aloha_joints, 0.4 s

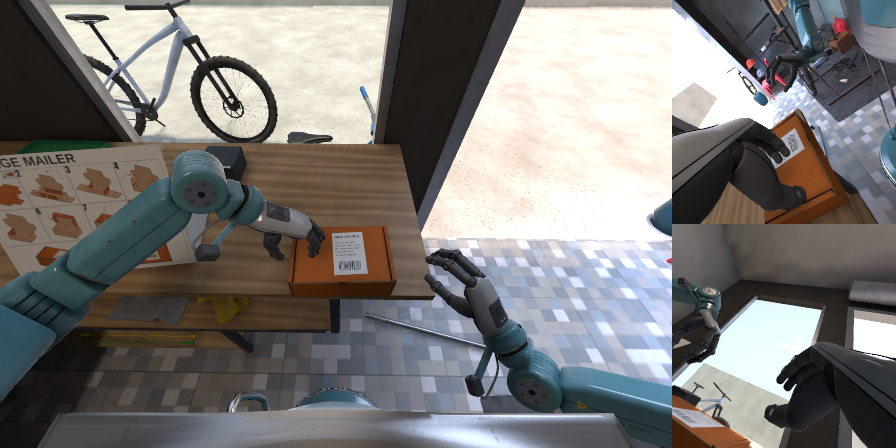R joints 9 66 -68 116 -116 -59 160, 358 -185 161, 74 59 -33, 36 6 93, 32, tips 15 23 124, 21 71 125, 4 71 125. L joints 46 36 -46 118 69 -78 -18, 393 80 166, 1 0 -100, -19 98 0, 47, tips 15 -16 124, 21 -78 125, 4 -78 125. Torso joints 347. Base. Head 0 52. Camera 130 0 596, 62 0 -79, 0 -100 0
[0.800, 0.624, -0.810, 2.066, 1.203, -1.368, -0.306, 0.49, 0.015, -0.016, 0.124, 0.021, -0.078, 0.125, 0.004, -0.078, 0.125, 0.161, 1.153, -1.188, 2.032, -2.017, -1.038, 2.790, 0.34, 0.015, 0.023, 0.124, 0.021, 0.071, 0.125, 0.004, 0.071, 0.125, 0.347, 0.000, 0.000, 0.000, 0.001, 0.907]

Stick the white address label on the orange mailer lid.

[0.721, 0.867, -0.669, 2.149, 1.398, -1.344, -0.428, 0.64, 0.015, -0.008, 0.124, 0.021, -0.085, 0.125, 0.004, -0.086, 0.125, 0.162, 1.153, -1.188, 2.030, -2.017, -1.038, 2.792, 0.52, 0.015, 0.015, 0.124, 0.021, 0.079, 0.125, 0.004, 0.079, 0.125, 0.347, 0.000, 0.000, 0.000, 0.002, 0.907]
